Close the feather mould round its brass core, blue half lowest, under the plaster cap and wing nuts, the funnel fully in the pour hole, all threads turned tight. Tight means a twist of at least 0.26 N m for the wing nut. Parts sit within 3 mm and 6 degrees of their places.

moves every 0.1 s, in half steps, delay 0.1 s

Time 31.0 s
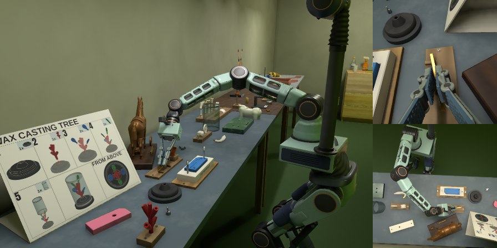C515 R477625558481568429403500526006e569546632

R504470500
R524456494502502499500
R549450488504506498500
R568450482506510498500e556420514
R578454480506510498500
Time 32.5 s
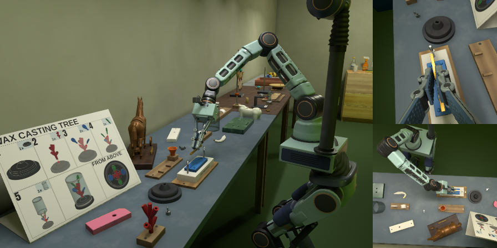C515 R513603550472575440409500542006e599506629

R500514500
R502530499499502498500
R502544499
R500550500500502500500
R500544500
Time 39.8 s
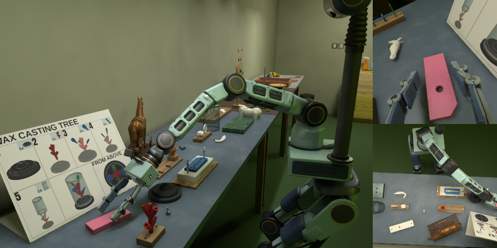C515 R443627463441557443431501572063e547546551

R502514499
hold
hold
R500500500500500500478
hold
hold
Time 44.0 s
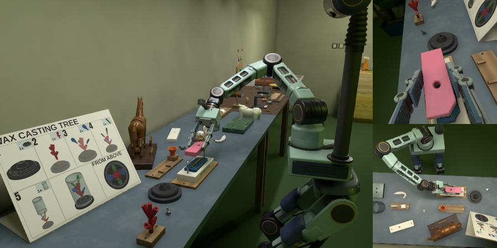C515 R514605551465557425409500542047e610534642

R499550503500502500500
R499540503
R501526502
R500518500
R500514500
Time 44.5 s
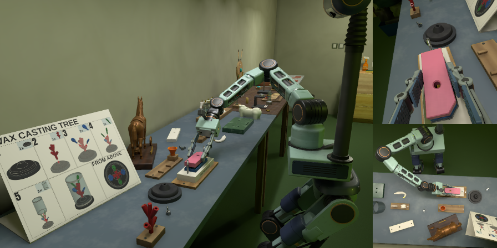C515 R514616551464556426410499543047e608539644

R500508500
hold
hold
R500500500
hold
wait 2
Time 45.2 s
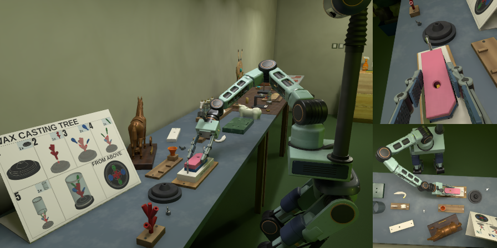C515 R514616551464556425410500543047e607539644

R500500500
hold
hold
hold
R500500500500500500515
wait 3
R500496500
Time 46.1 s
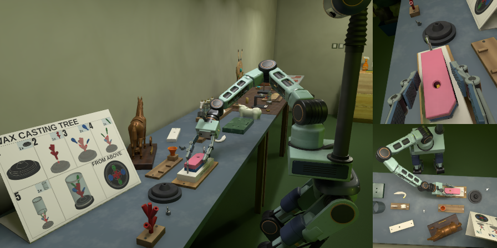C515 R514616551464556425410500543062e607539644

R500484500
R501470502502502499500
R498464510502506499500
R496468521500514500500
R490478539500524500500
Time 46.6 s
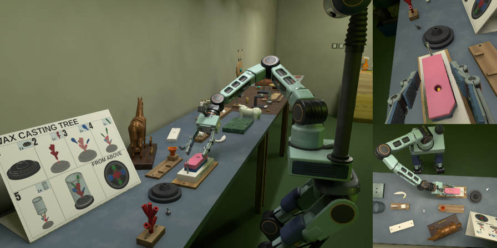C515 R513609554461557428412500548062e612533642

R487490553502530499503
R485496558502534499500
R485498558500538500500
R486498556499538498500
R487498557501536497500
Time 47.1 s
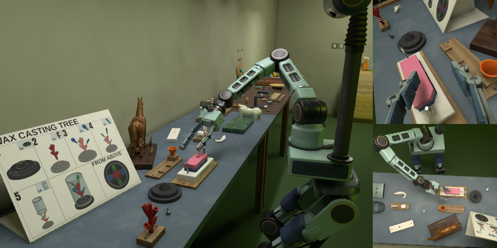C515 R510607568440558445432500574065e622524639

R485498558504536498500
R486498560502538499500
R486498560502538499503
R487498557501536497500
R485500558501536497500
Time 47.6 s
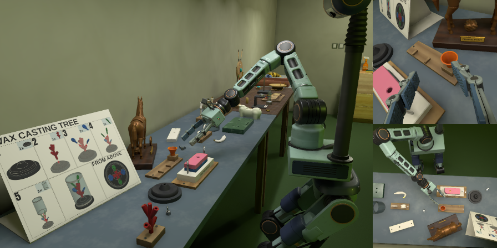C515 R506607585426560469461500592068e625515632

R485500558501538497500
R488500559502538499500e483462459
R488500559502538499500
R487498557501536497500
R486498560501536497504
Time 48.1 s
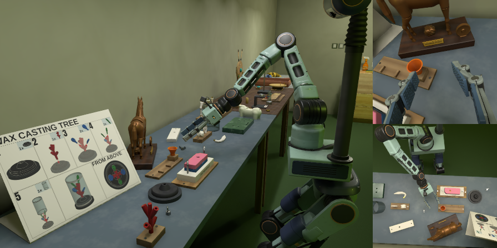C515 R502607601421561496495500600068e620505622

R488500559501538497500
R488500559499538498500
R487500557501538497500
R488500559501538497500
R489500557501538497500
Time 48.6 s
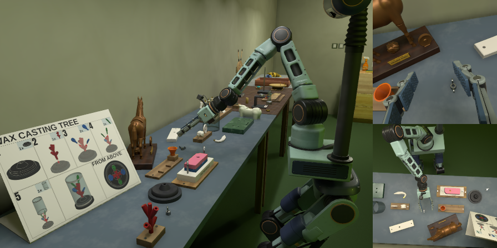C515 R498607617426562524530500595072e610500611

R490500558499536498503
R490500558499536498500
R490500558501538497500
R487500557501538497500
R489502557499536498500
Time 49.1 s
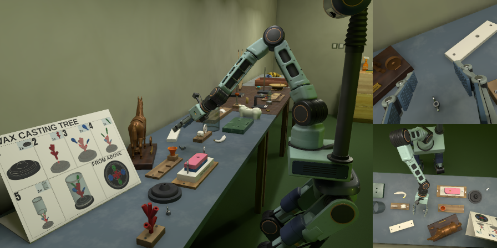C515 R495607633439564547561500579075e600500605

R490502558499538498500
R490500558499538498503
R489500557499536498500
R489500557500536500500
R489500557500538500500
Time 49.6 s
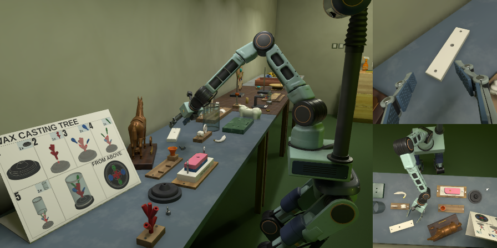C515 R492607649460565564584500553078e589507607

R489500557497538499500
R490498558497536499500
R489498557500536500503
R489500557500538500500
R488502555500536500500
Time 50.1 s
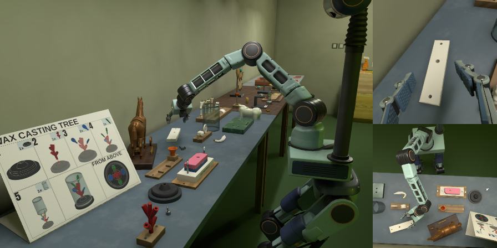C515 R488607664485567573598499520081e577519610

R488502555500536500500
R489504552500534500500
R492516542501528502500
R494526533501522502503
R496532521
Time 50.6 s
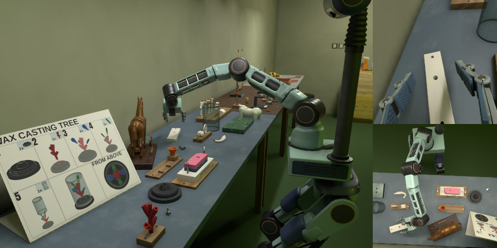C515 R486610677507568573600499491082e564537611

R496532510503504501500
R500518504503500501500
hold
hold
hold
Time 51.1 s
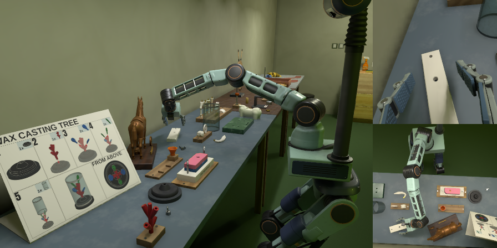C515 R486615678508568573599500490084e562541611

hold
hold
R496516500498500501492
R491534499498500501484
R491550499498500501500
R493554499499498503490
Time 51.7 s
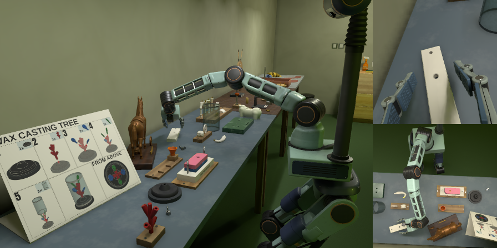C515 R484621678508568572599500490068e561545611

R497546499
R500532500500500500500
R500516500
hold
hold
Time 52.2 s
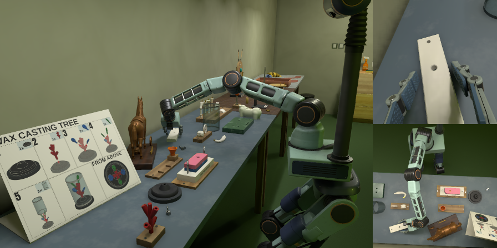C515 R484629678507569572599501490067e559549612

R500500500500500500474
hold
hold
hold
hold
hold
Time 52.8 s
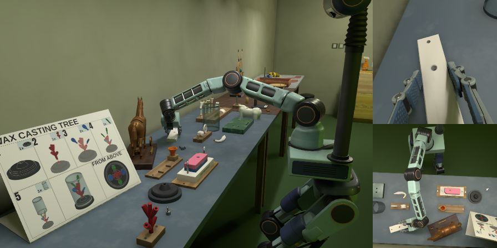C515 R484629678507569572599501490052e559549612

R500496500
R500482500
R500460500
R500432500
R504410498
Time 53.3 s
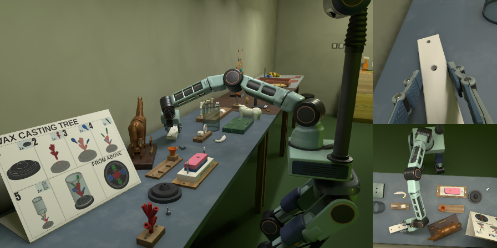C515 R484621678507569572600500490052e561544611

R521404493499502498500
R541414485499504498500
R568446476500508500500e551426507
R591476469500510500500
R601492467499512498500
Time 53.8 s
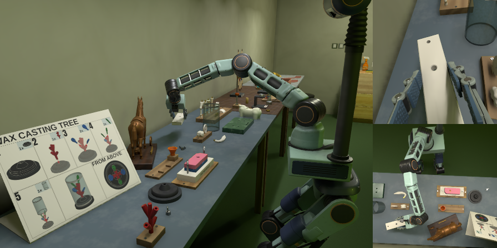C515 R498603673510569572599501486052e573525612

R602492464499514498500
R602494464499514498500
R603492466499514498500
R601490467499516498500
R601490467500520500500e548458485
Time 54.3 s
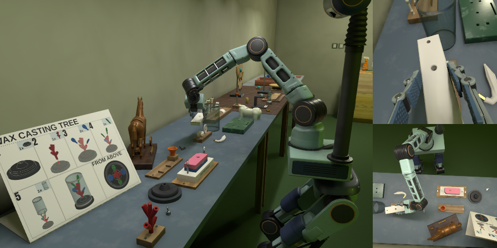C515 R526601664518568571597500475052e588508607

R595490469498520501500
R587490475497520499500
R567490483499518498500
R544494491499514498500
R522496495
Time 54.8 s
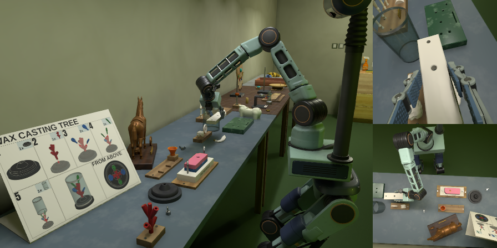C515 R546599658529569566592500460052e597500603

hold
R500500500
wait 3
R499498498
hold
hold
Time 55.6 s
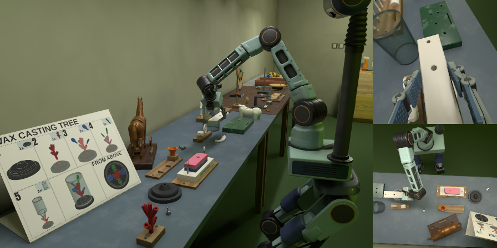C515 R547599658530569566591500459052e597500603

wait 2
B500503500
B500506500
B500509500
B500511500
B500514500
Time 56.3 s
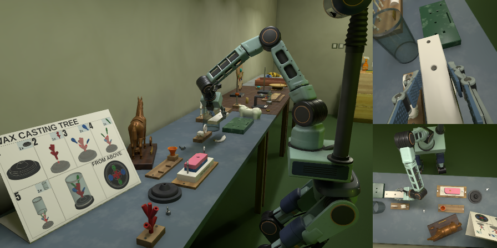C515 R546599655530569566591500459052e596500600

B501517500
B501520500
B500523500
B500525500
B500527500
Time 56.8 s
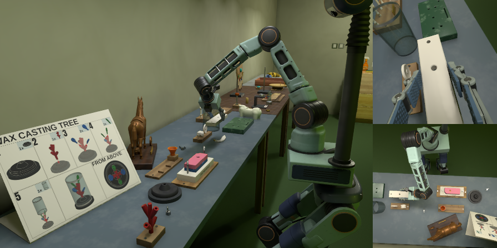C515 R543599645530569566591500459052e593500589

B501529500
B501531500
B501532500
B500534500
B500535500
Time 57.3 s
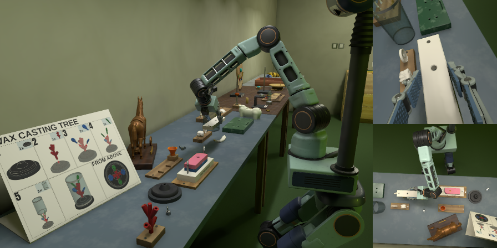C515 R537599630530569566591500459052e587500573

B501537500
B501538500
B501539500
B500539500
B500539500
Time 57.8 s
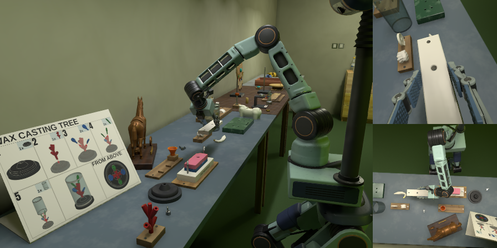C515 R531599610530569566591500459052e581500553

B501539500
B501540500
B501539500
B500539500
B500538500
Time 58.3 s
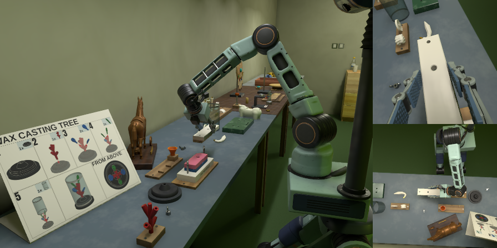C515 R524599590530569566591500459052e574500532

B501536500
B501535500
B501534500
B500533500
B500530500
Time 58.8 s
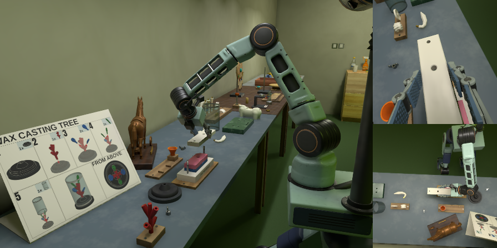C515 R518599571530569566591500459052e568500514

B500528500
B501526500
B501524501
B501522501
B500519500
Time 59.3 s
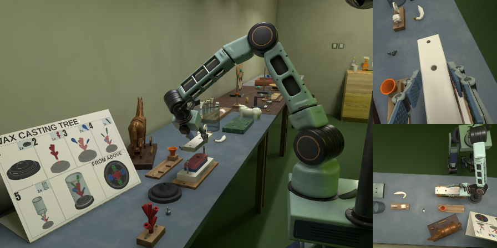C515 R513599557530569566591500459052e564500501

B500516499
B500514500
B500511500
B500508500
B500505500
